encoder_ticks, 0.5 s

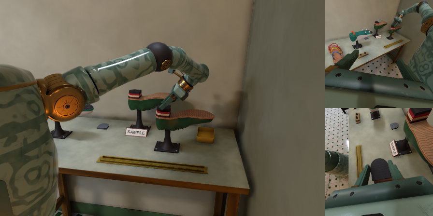R joints 20 110 -72 50 -24 105 -158, 260 -709 219, 50 46 -73, 70 -71 3, 50. L joints 57 55 -30 128 -83 67 -51, 405 95 346, 6 -94 -33, -100 -4 -7, 110. Torso joints 283. Base. Camera -555 -99 576, 75 -56 -34, -59 -81 2
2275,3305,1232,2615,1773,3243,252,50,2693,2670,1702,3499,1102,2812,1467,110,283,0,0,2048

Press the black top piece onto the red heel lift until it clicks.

2278,3292,1225,2612,1776,3232,250,38,2694,2669,1701,3499,1101,2812,1468,110,283,0,0,2048
